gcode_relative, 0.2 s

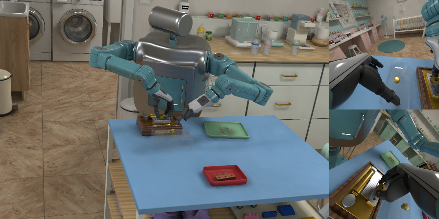R 473 52 890, 0 -1 -100, -48 88 -1, 19, tips 17 28 124, 23 61 125, 6 63 124. L 577 172 939, -19 -47 -86, -92 39 -1, 68, tips 15 9 124, 15 -103 125, 6 -44 74. Base. Camera 2238 413 1680, -90 -18 -39, -23 97 9

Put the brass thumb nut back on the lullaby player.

T1 G91 G1 X0.6 Y0.2 Z0.4 A0.2 B0.0 C-20.3 S4.1
